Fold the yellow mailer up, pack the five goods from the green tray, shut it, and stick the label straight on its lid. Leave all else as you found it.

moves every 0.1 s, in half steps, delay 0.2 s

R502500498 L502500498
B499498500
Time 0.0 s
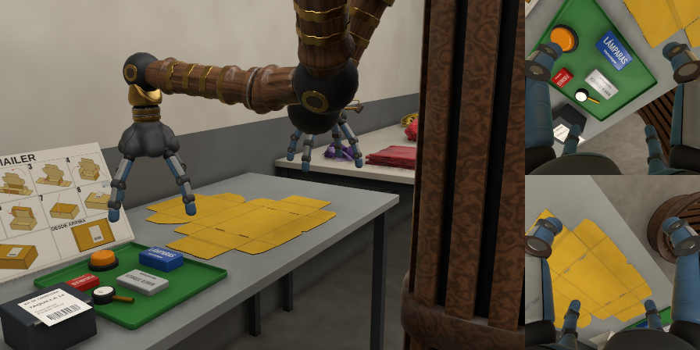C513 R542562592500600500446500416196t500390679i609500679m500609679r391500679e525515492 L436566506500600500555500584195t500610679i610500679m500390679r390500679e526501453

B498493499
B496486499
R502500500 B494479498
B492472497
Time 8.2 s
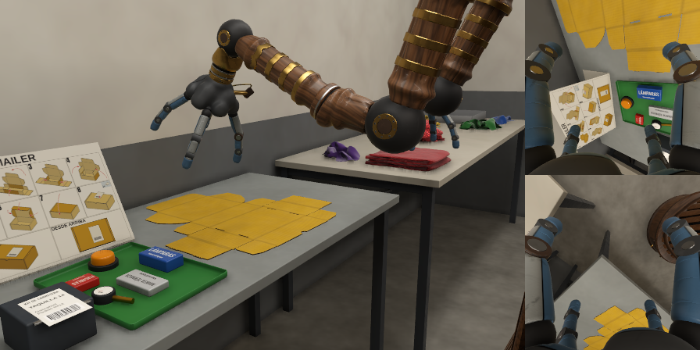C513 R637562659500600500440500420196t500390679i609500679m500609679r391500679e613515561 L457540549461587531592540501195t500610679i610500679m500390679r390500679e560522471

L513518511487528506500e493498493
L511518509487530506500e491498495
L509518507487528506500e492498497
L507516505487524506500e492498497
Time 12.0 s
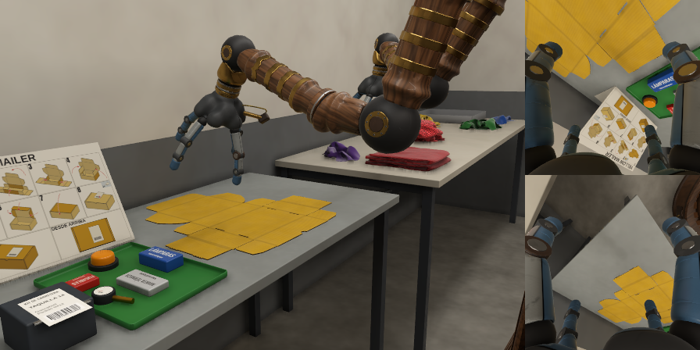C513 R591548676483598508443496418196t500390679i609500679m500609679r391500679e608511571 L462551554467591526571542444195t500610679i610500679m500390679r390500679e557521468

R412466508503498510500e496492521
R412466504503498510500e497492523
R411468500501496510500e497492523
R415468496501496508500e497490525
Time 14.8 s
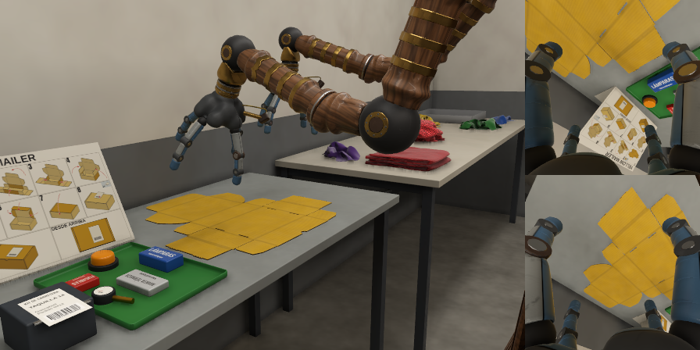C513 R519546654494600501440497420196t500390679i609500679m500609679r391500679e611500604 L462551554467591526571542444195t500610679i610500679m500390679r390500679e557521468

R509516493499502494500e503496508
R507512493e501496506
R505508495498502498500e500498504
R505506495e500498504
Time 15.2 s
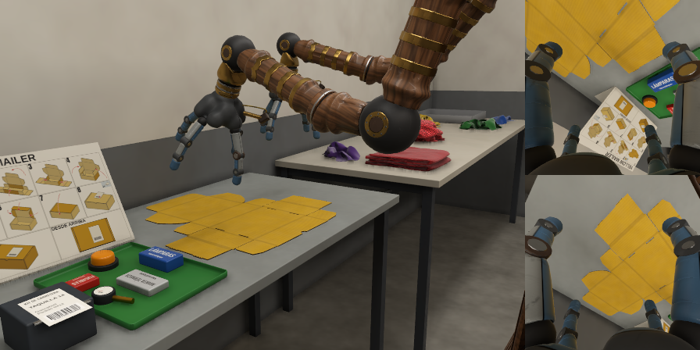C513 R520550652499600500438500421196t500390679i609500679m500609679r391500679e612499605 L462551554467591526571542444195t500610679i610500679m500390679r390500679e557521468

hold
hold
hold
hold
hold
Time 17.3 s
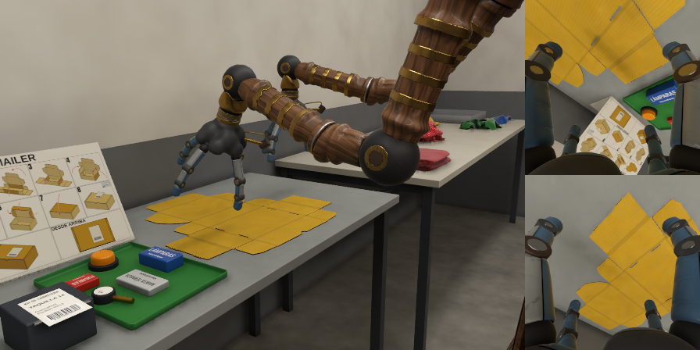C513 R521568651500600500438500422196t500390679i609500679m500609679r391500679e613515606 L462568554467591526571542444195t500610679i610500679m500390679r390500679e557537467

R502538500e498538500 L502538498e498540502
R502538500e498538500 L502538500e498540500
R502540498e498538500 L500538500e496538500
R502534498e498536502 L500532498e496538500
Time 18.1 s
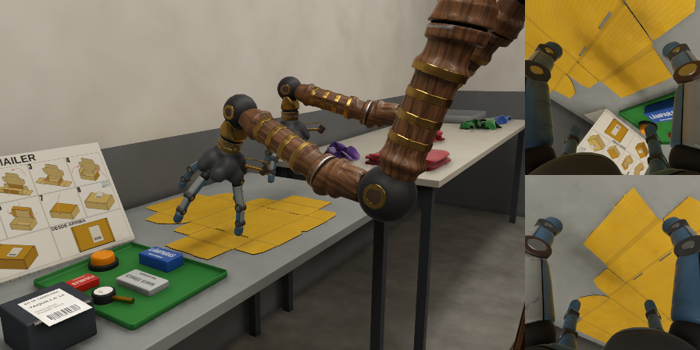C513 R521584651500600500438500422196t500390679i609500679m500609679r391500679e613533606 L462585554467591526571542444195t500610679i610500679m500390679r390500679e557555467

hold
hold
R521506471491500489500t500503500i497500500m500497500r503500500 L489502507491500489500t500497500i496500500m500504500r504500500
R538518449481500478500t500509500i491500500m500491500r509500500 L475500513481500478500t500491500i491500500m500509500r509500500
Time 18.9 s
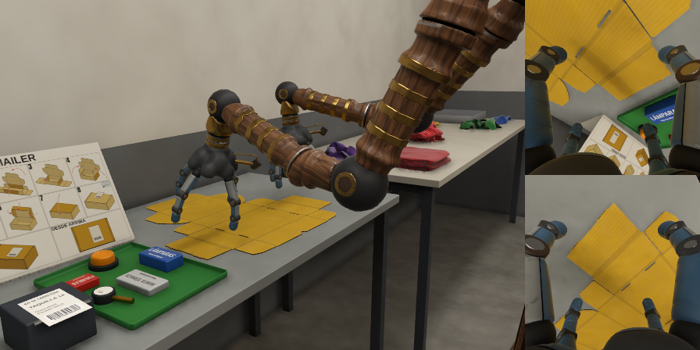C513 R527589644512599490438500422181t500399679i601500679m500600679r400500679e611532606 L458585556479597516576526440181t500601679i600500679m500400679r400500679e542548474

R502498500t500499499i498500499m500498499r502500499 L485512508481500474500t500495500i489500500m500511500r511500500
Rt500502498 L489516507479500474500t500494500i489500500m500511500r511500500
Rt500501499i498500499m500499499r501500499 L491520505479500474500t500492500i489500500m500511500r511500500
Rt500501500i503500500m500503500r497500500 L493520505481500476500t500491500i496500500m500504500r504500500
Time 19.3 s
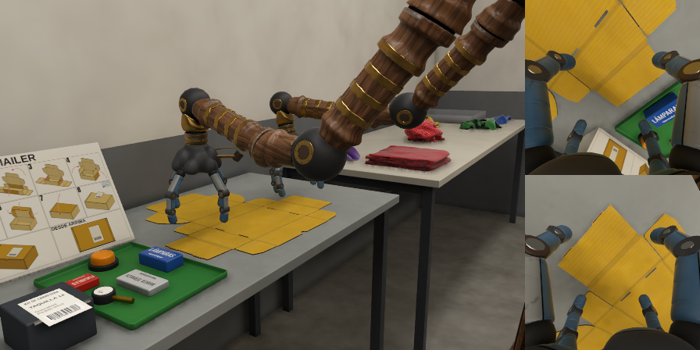C513 R527595644517597486438500422164t500406680i589500680m500589681r411500681e608529606 L454588558500600500578500437159t500592679i587500679m500413679r413500679e525536485

L498526502488500485500t500491500i495500500m500505500r505500500
L502532500t500491500
L504522496500500500500t500501500i494500500m500506500r506500500
Rm500500499 L502506498t500493500i482500499m500518499r518500499
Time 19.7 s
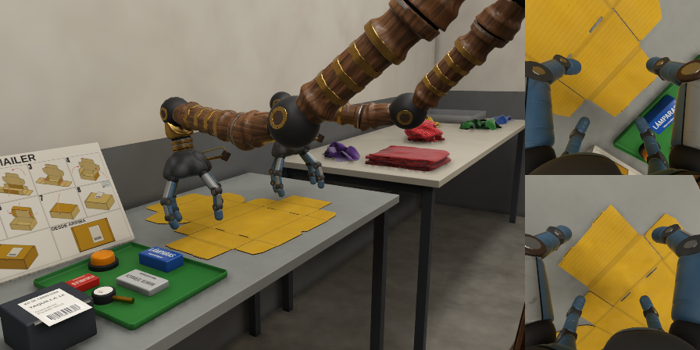C513 R527595644517597486438500422169t500405679i594500679m500594679r406500679e608530606 L452593559517597486576478439139t500581679i578500679m500422679r422500679e515522496

L500500500t500498500i500500499m500500499r500500499
Lt500496500i499500500m500501500r501500500
Li509500500m500491500r491500500
R502502498 L500504500
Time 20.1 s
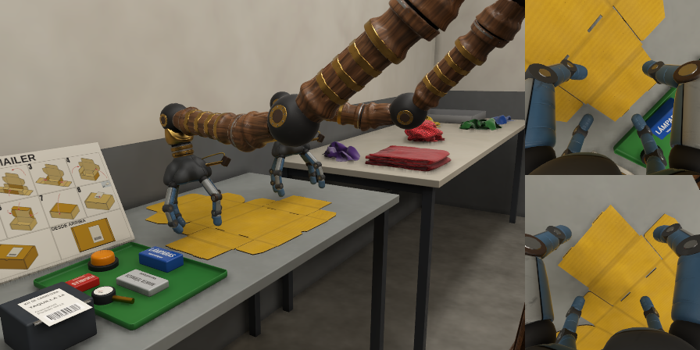C513 R527595644517597486438500422170t500405679i595500679m500594679r405500679e608530606 L453596559518597486576477439121t500575679i566500679m500434679r434500679e515522497

R502518500 L495522505i504500500m500496500r496500500
R500536500 L489540509
R500538500 L493540507
R500528500 L498528500
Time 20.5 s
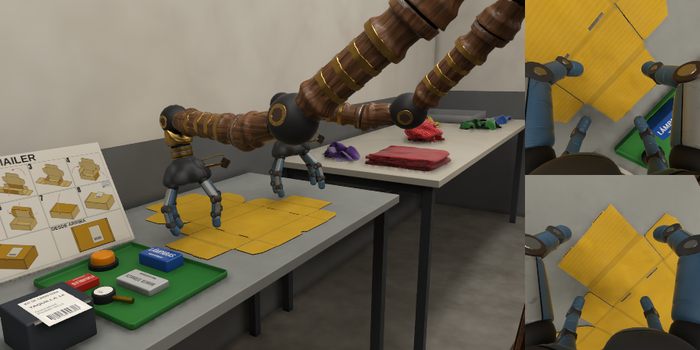C513 R527597644517597486438500422170t500405679i595500679m500594679r405500679e608530606 L452598559518597486576477439129t500574679i574500679m500426679r426500679e515521498

R502514498 L502514498
Rr498500499 Lm500497501
Lm500496501
Lm500495501
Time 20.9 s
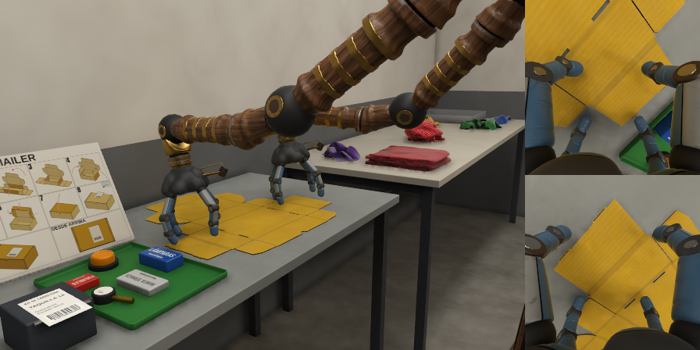C513 R526602644517598487438500422170t500405679i595500679m500594679r406500679e607530606 L450604561517598486576478439126t500574679i574500679m500428678r426500679e514518501

R505504495498500496500 L507508495
R512504484 L519504490m500493501
R519502474r498501500 L532500484m500493502
R525502471r501501501 L538502479
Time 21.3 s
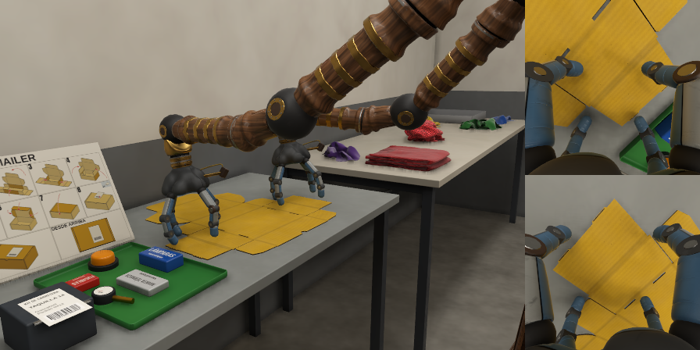C513 R527602644516598487438500422170t500405679i595500679m500594679r406500678e608530605 L450604561516598487576480439126t500574679i574500679m500428678r426500679e514519500

R529502474r502501501 L537504474
R541502471r504500501 L544506467m501502501
R550504464498498496500 L554506460498498496500m501504500
R555504457r505500502 L561506455m501505500
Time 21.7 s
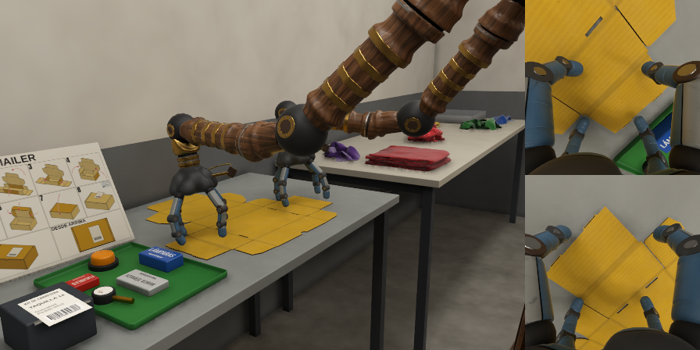C513 R531602639516598487438500422170t500405679i595500679m500594679r401500678e613536602 L457603557516598487576480439135t500574679i574500679m500420679r426500679e520528493

R556504459r505500502 L559506455m500505500
R546504464498498496500 L550504462m500505500e529530468
R539504471r504500501e533516490 L542504467
R535504474r504500501e540508513 L539504469496498496500
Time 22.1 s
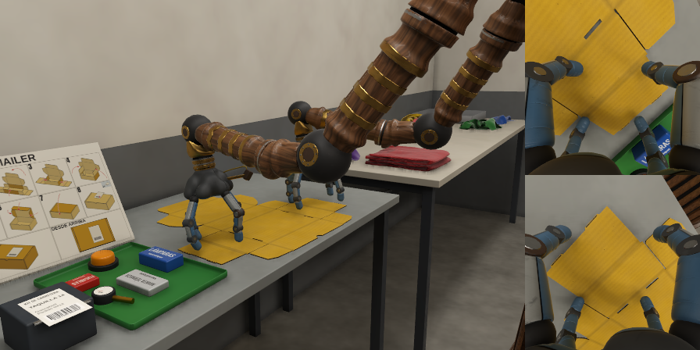C513 R542602631516598487438500421170t500405679i595500679m500594679r404500679e623544594 L468603548516598488577480439131t500574679i574500679m500423679r426500679e531540483

R535504476e543502523 L535504474
R534504478e539500524 L535502476t500501500m500502501
R531504476r504500500e535500520 L531502474e516512478
R531504476496498496500e532500518 L529502474e500508462
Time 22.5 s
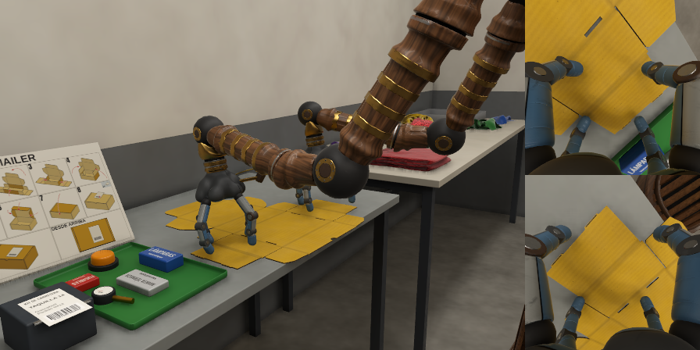C513 R549602626516598488439501421170t500405679i595500679m500594679r405500679e633548594 L476603542516598487578480440128t500574679i574500679m500426679r426500679e538545478

R531504476e534500516 L533504474498498496500m499500500e488502449
R533502476e534500514 L535504474e488502447
R533502476e532500512 L537504472e492502451
R535502474r502499501e536500512 L541504469e494502448
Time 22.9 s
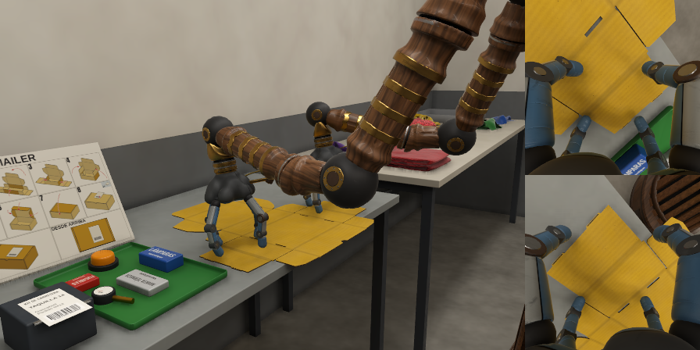C513 R555602621516598488440500420170t500405679i595500679m500594679r406500679e642548597 L483603538516598487578479441129t500575679i574500679m500426679r426500679e539548469

R541502469r501499501e542500511 L544504467e496500444
R544502467498498496500e543500507 L546504464499498494500e500500446
R539504471r502499501e535498508 L543504469e503500455
R530504478e525496511 L535504476e500500468
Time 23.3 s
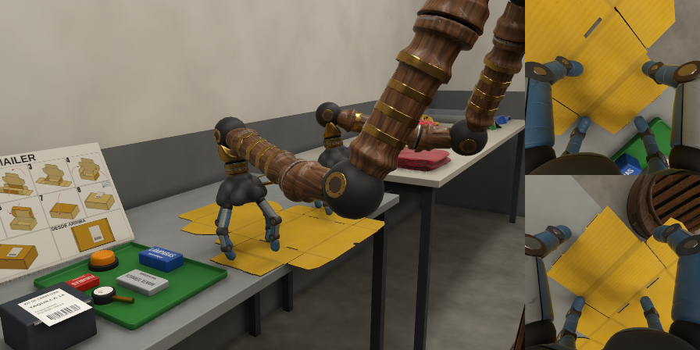C513 R563602616516598488440500420170t500405679i595500679m500594679r406500679e651549598 L491603532515598487578480441130t500575679i574500679m500425679r426500679e540549457

R517504488e509496511 L520504486e496498484
Lm500501501
Rr504499501
Rr505499501
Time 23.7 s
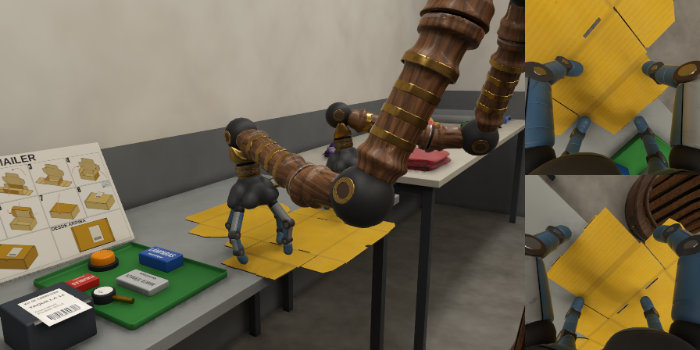C513 R569602611516598488440500420170t500405679i595500679m500594679r404500679e658549599 L497603527516598488578480441130t500575679i574500679m500425679r426500679e541550449

R504494498496500498500e497494512 L508500501498502496500
R498462504495500507500e513480541 L519486512500516500500e486494500
R488434516494502515500r501500500e522460572 L532476529504530502500e477488495
R470436536494504519500r498500500e517442593 L541482542508534503500e465480492
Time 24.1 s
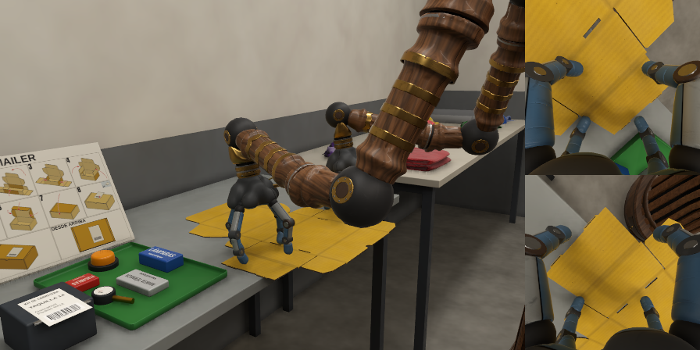C513 R569602611516598487440500420170t500405679i595500679m500594679r406500679e658549600 L497603527516598487578479441130t500575679i574500679m499425679r426500679e541550449

R453452550494502521500e506432600 L546496549508534503500m500500499e453474491
R444462557494502521500r498501499e498432591 L548504551508534503500e445470494
R440466559495504523500e493452559 L548504551508534503500e448468500
R440466557495504523500 L550504551510534503500m500499500e465478512
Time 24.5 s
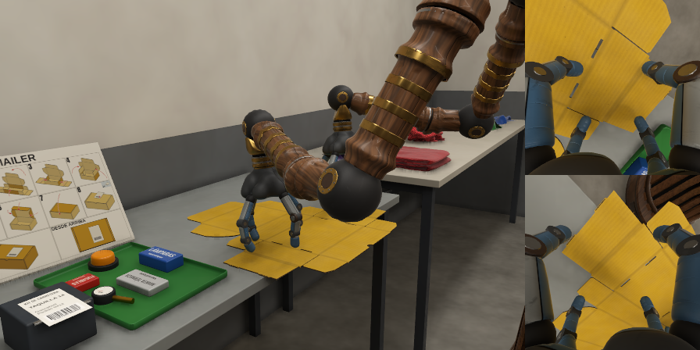C513 R562589618503599485440490421170t500405679i595500679m500594679r406499679e661538618 L505600536510599489562485423129t500575679i574500679m500426679r426500679e534546447

R448468552495502523500 L552504552510534503500e484490520
R469482530 L550504553510532503500e493496525
R491494511 L548506551511532505500e493496525
L543516543511534505500
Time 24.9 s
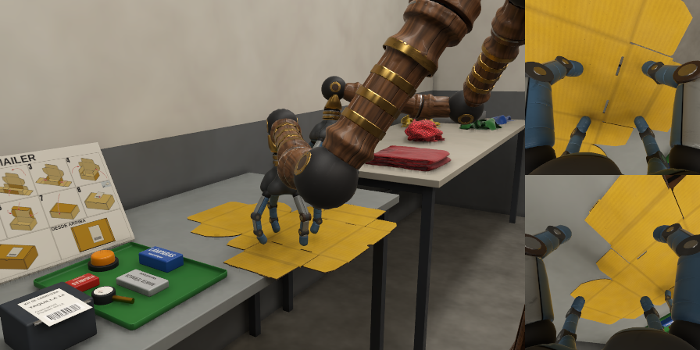C513 R548582631488597481441477423170t500405679i595500679m500594679r406500679e658529628 L516601547504600492539491408130t500575679i574500679m500425679r426500679e525541450

L534526534510530503500
L518530518506518501500
L504528504
L502518498
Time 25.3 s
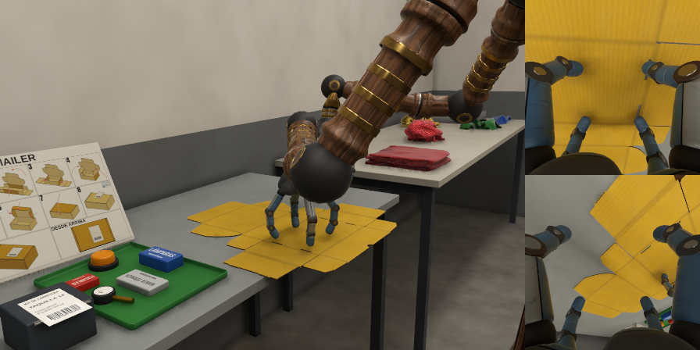C513 R547581632486597480441476423170t500405679i595500679m500594679r405500679e658529628 L525605558500600499516499401130t500575679i574500679m500425679r426500679e524540455

hold
L502516498
Lm501499501
Li500499501r499500501
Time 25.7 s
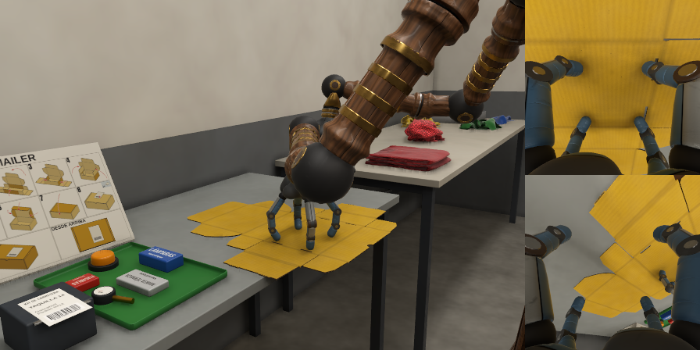C513 R547581632486597481441476423170t500405679i595500679m500594679r405500679e658529628 L525607559500600500513500401129t500575679i575500678m499426678r426500678e525540455

Lt500500499
Rt500509503i496500501m500496502r504500502
Rt500539509i481502507m500481508r520501508 Li500499502m501498501
Rt500570506i455503510m499456510r542502511
Rt500590490i449504509m499449509r554503508 Lt500500501
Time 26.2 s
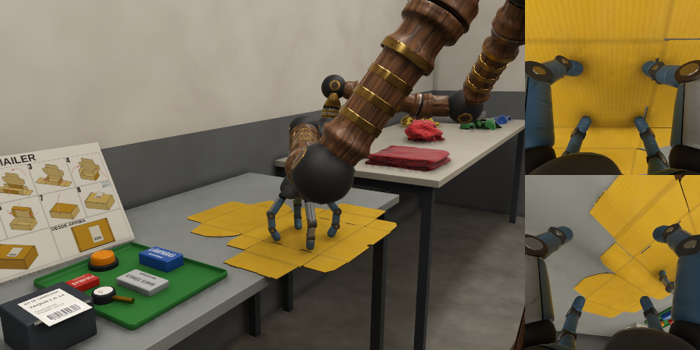C513 R547581632486597481441476423162t500411681i593500680m500592680r407500680e658529628 L525607559500600501513501401129t500575678i575501678m499426679r426500678e525541454

Rt500585471i455504503m499454502r543502504 Lm502497500r499500501
Ri475502500m500478501r525501500 Li501498501
Rt500521486i493501500r505501500 Lr499500502
Rt500505496i500500499m500493498r499500499
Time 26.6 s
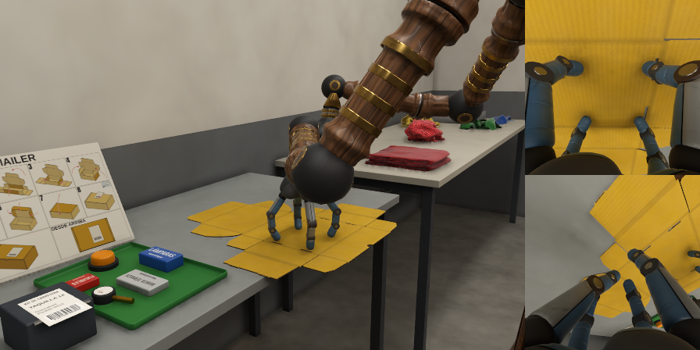C513 R547581632486597481441476423004t500516670i540505691m499539690r459503691e658529628 L525606559500600501513501401129t500575679i574501679m500426679r425500678e525541454

Rt500490507i489498489m500489488r511499489
Rt500487510i492496469m501491468r509497469
R500500498t500478514i501496449m501502450r505497450
Rt500483511i510497456m501504456r491498456 Li502498501
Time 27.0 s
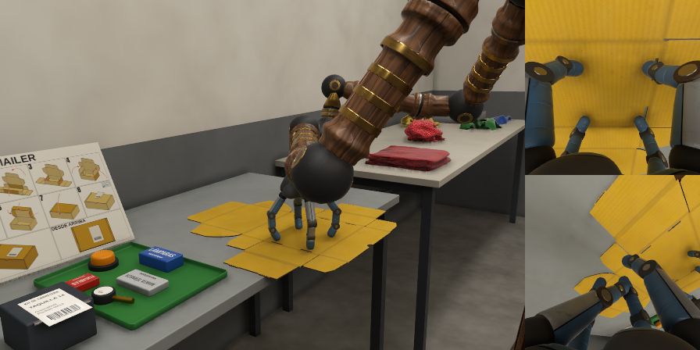C513 R547581632486597481441476423000t500523665i527504684m499528683r472503684e658529628 L525606559500600500513500401131t500575679i574500679m501424679r425500679e525540455

Rt500484510i510499478m501498470r489499475
Rt500492504i506499496m500505493 Lm499500500
Ri503500497m500503496r496500497 Lr498500501
Ri501500496m500501495
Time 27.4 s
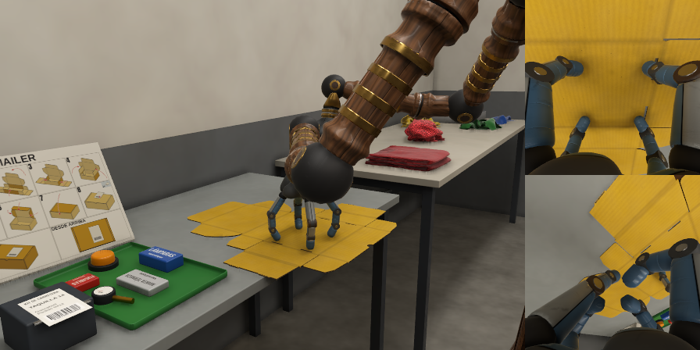C513 R547581632486597481441476423008t500505676i533500636m500532637r468500634e658529628 L525606559500600500513500401131t500575679i574500679m501424679r426500679e525540455

R497520510498500502500r499500499 L502516496502498504500m499501500
R493548529495502505500 L502514496505498509500
R492568533493502505500 L504512496507498511500r498500500
R495576525495500507500 L504510496508500515500i503498501
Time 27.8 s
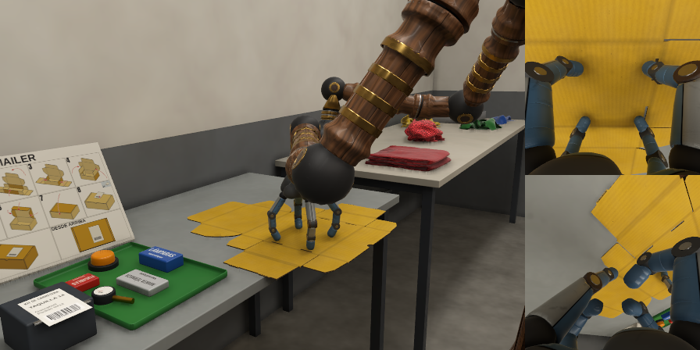C513 R546585634485597479441474423015t500500678i534500632m500534632r466500632e658530628 L525606559499600502513502401131t500575679i574500679m500424679r425500680e525541454

R497580512495500507500 L504510496510500517500r499500499
R500582504495500507500 L504510496510498517500i503498501
R502560500496500504500 L504510496510498517500r500500499
R502526498 L504508496510498519500
